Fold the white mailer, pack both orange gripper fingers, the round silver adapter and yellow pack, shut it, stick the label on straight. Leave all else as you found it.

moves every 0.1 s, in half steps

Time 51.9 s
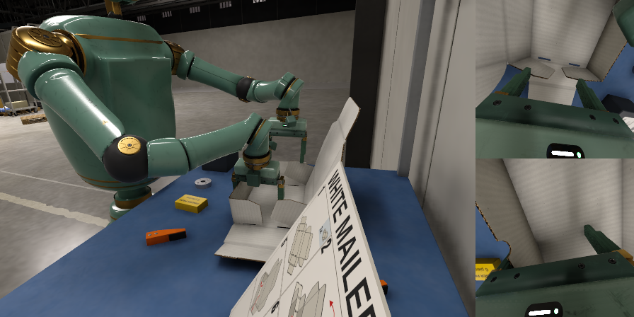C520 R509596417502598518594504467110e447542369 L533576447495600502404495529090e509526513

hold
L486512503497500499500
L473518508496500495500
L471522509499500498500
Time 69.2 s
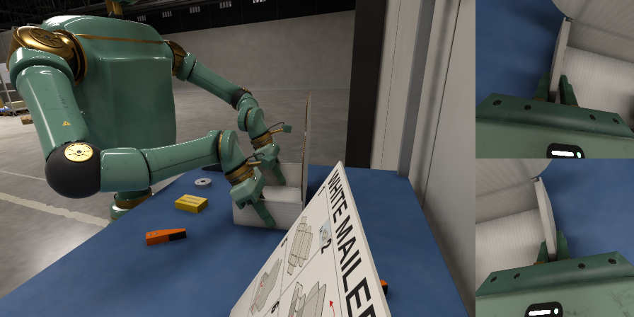C520 R516594389549586486472501404009e433540351 L532592446543589486472498404016e502537526

R500502496 L504504509504500499490
L501506504504500500494
L501506504504500500494
L501506502503500501495
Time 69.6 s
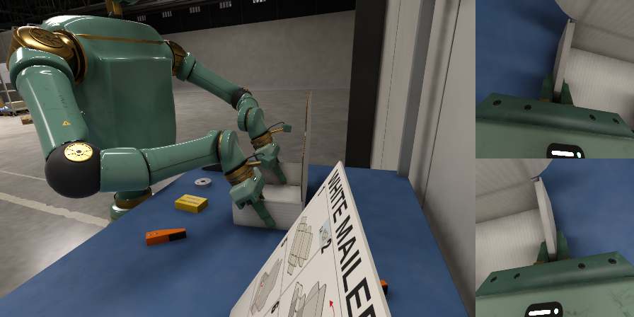C520 R516594389549586486472500404009e433540351 L532592447544589487472500404009e502537526

hold
hold
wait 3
R503498497497500493521 L501512502501500502505
R503496497 L501520502
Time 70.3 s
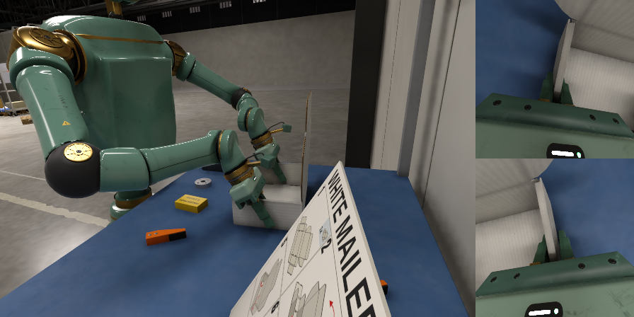C520 R516594388549586485471500404030e433540351 L532592447544589487471500404009e502537526

R502494499 L501526502499500498500
R502494499 L503530501499500496500
L503532501498500494500
L501532502500500494500
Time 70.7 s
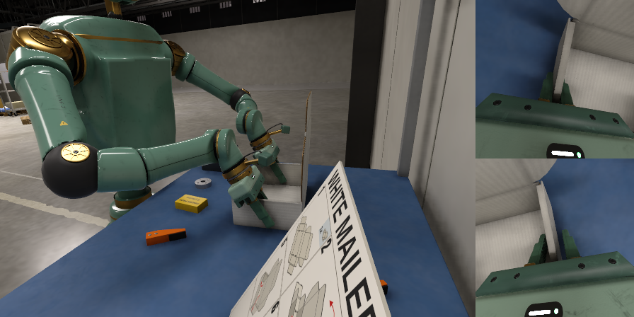C520 R516593388551585485472500404030e432540350 L533593447547587486471500404010e501538526

L501532502500500494500
L501532504498500494508
L501532504498500494500
hold
